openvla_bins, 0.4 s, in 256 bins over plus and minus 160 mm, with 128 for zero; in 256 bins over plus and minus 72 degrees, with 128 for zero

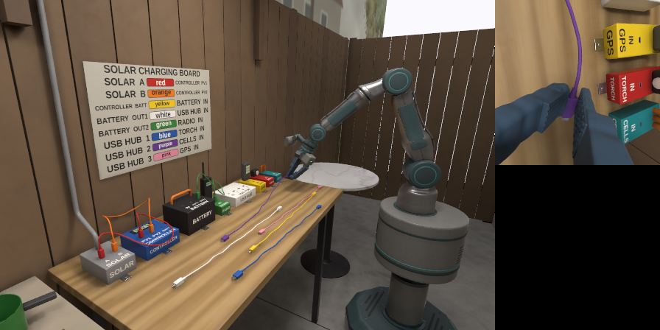R 212 50 1408, -46 81 38, -49 -58 65, 12. Base. Camera 513, 0 -96 -27

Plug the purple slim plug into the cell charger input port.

133 119 140 120 142 152 0 128 128 128
